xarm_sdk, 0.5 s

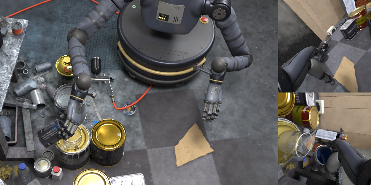R 768 -364 328, 47 -64 -60, 81 58 2, 72, tips 15 6 125, 22 92 125, 4 93 125, -12 86 122, -28 88 109. L 498 250 272, 26 0 -97, -97 0 -26, 96, tips 15 12 123, 21 -106 124, 4 -106 125, -13 -107 122, -28 -104 102. Camera 1608 -38 1976, -55 -2 -83, -17 98 9
right.set_servo_cartesian([768.0, -364.1, 328.2, 178.0, 52.8, 123.9])
right.set_gripper_position(635)
right.move_thumb(15.4, 5.9, 124.6)
right.move_index(21.7, 92.3, 125.1)
right.move_middle(3.9, 92.8, 125.2)
right.move_ring(-12.4, 86.1, 121.7)
right.move_little(-27.7, 87.5, 109.1)
left.set_servo_cartesian([498.1, 250.2, 271.9, -165.1, 0.1, -90.0])
left.set_gripper_position(850)
left.move_thumb(15.1, 12.0, 123.1)
left.move_index(21.1, -105.7, 124.2)
left.move_middle(4.0, -106.2, 125.3)
left.move_ring(-12.6, -106.9, 121.5)
left.move_little(-28.2, -104.4, 102.2)

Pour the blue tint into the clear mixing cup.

right.set_servo_cartesian([762.1, -354.8, 324.9, 177.9, 65.0, 124.2])
right.set_gripper_position(504)
right.move_thumb(17.4, 57.8, 110.6)
right.move_index(20.2, 60.8, 122.6)
right.move_middle(4.6, 75.5, 123.2)
right.move_ring(-11.4, 79.1, 120.7)
left.set_servo_cartesian([498.0, 250.2, 272.0, -165.1, 0.1, -90.0])
